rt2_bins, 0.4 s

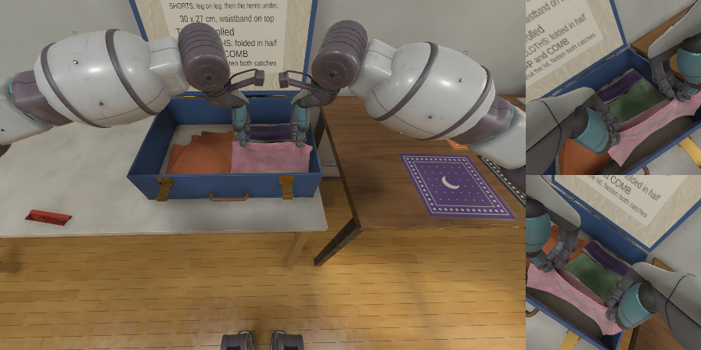R 613 -108 219, -30 0 -95, 95 7 -30, 0, tips 23 49 152, 31 69 154, 7 66 152. L 614 61 219, -29 -7 -95, -96 7 29, 0, tips 23 -51 152, 31 -71 154, 6 -69 152. Base. Head 0 54. Camera 192 0 625, 58 0 -81, 0 -100 0

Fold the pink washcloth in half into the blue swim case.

0 116 128 104 128 146 126 255 128 128 128 128 128 128 128 128 128 115 128 105 128 146 127 255 128 128 128 128 128 128 128 128 128 128 128 128 128 128
